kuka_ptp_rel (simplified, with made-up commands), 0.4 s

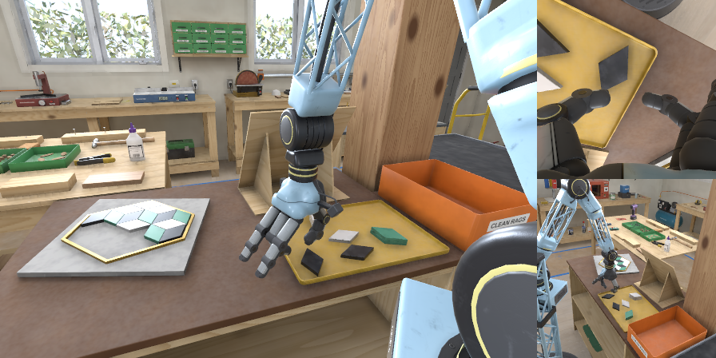R joints 47 25 3 135 -3 20 -106, 384 -313 923, 1 0 -100, 44 90 1, 46, tips 0 -36 158, 30 124 157, 0 33 160, -30 125 157. Torso joints 543. Base. Camera 197 210 1329, 41 -82 -39, -89 -45 1

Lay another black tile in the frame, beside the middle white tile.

PTP_REL {A1 3.01, A2 -0.76, A3 -0.35, A4 2.53, A5 -0.10, A6 -2.16, A7 -1.52}
GRIP(46.1)
